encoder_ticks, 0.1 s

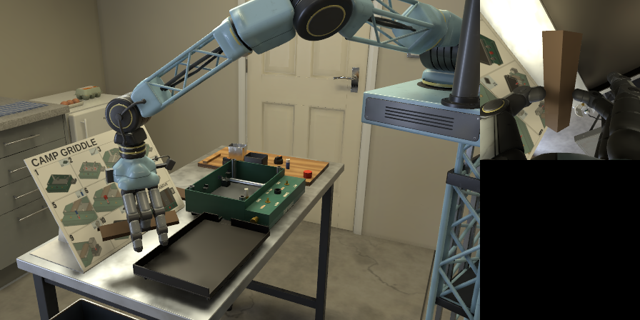R joints -84 74 -43 69 -128 -56 48, 452 736 102, 1 0 -100, -97 24 -1, 46, tips 0 -37 160, 30 95 176, 0 32 161, -30 97 175. Torso joints 701. Base. Camera -452 1228 611, 70 -64 -33, -68 -74 -1
1089,2887,1555,2834,594,1410,2595,46,0,-37,160,30,95,176,0,32,161,-30,97,175,701,0,0,2048

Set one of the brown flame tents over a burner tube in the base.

1085,2839,1548,2951,610,1443,2628,30,0,-29,156,30,95,176,0,19,156,-30,95,176,701,0,0,2048
